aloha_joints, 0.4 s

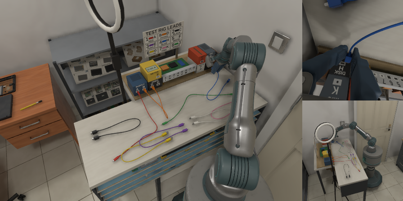R joints 40 49 71 18 45 -49, 632 -439 54, 34 0 -94, 3 100 1, 15. Torso joints 135. Base. Camera -100 351 873, 63 -27 -73, -45 -89 -6
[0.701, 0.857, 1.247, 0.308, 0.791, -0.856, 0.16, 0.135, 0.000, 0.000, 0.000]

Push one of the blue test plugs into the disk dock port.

[0.686, 0.957, 1.096, 0.261, 0.842, -0.802, 0.00, 0.135, 0.000, 0.000, 0.000]
